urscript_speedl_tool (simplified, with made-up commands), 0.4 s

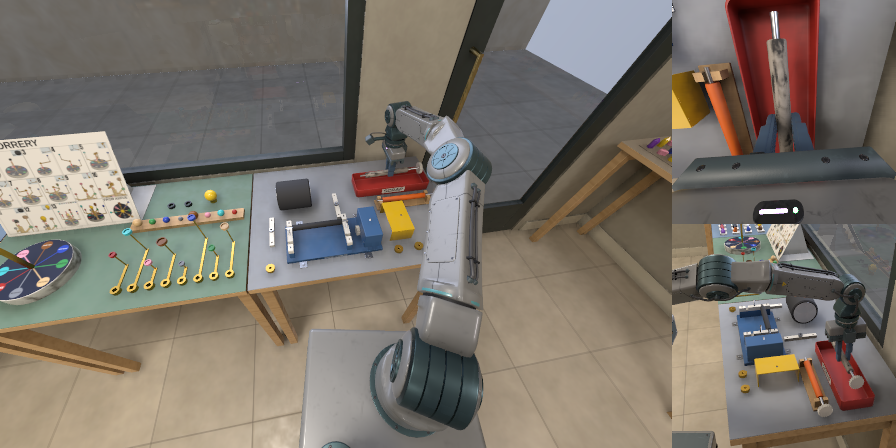R 204 620 747, 4 100 0, -17 0 99, 19. Base. Camera 694, 0 79 62, 100 0 0

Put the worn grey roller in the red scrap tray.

speedl(in_tool([0.005, -0.002, 0.049, 0.00, 0.00, 0.00]), a=5)
rq_move(255)
set_base([0.000, 0.000, 0.000])
